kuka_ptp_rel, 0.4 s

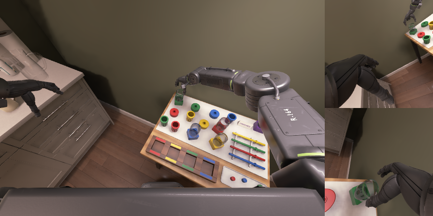R joints 80 20 -116 54 93 -24 11, 674 -114 984, 0 0 -100, 88 47 0, 71, tips 13 -2 105, 20 81 106, 5 81 105, -8 34 55, -18 33 50. L joints -51 73 65 128 84 -71 9, 387 392 1218, 0 0 -100, -97 26 0, 81, tips 13 10 103, 18 -89 104, 3 -90 105, -11 -90 102, -24 -88 86. Torso joints 901. Base. Head 0 55. Camera 126 2 1560, 57 0 -82, 0 -100 0

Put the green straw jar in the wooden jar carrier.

R: PTP_REL {A1 -5.20, A2 -2.57, A3 2.55, A4 -6.58, A5 1.54, A6 1.50, A7 -6.11}
R: GRIP(59.0)
R: SET_thumb({thumb_x 0.5, thumb_y 6.2, thumb_z -0.1})
R: SET_index({index_x -0.1, index_y -5.2, index_z 0.0})
R: SET_middle({middle_x 0.0, middle_y -6.8, middle_z 0.0})
